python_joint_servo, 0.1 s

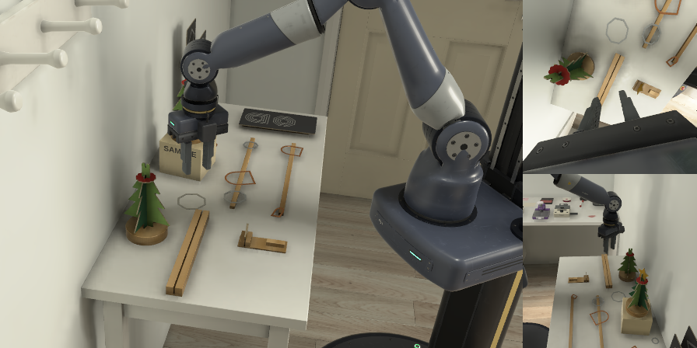R joints 26 42 75 0 62 57, 515 -227 184, 0 0 -100, -99 -12 0, 35. Torso joints 543. Base. Camera 960 840 867, -42 -75 -52, -89 45 8
arm.servo_j([0.462, 0.735, 1.312, -0.002, 1.088, 0.993])
arm.gripper.move(0.035)
torso.move(0.543)
base.move(0.000, 0.000, 0.000)

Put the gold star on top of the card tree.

arm.servo_j([0.457, 0.684, 1.502, -0.004, 0.951, 1.226])
arm.gripper.move(0.031)
